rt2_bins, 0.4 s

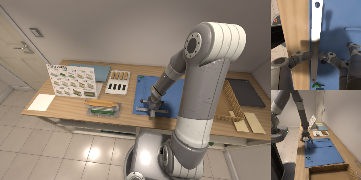R 395 97 68, 0 0 -100, 100 5 0, 14, tips 0 -22 159, 30 98 175, 0 15 161, -30 94 176. Base. Head 10 55. Camera 12 169 873, 57 10 -82, 17 -99 0

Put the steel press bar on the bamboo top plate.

0 124 185 174 129 131 128 255 128 128 128 128 128 128 128 128 128 128 128 128 128 128 128 128 128
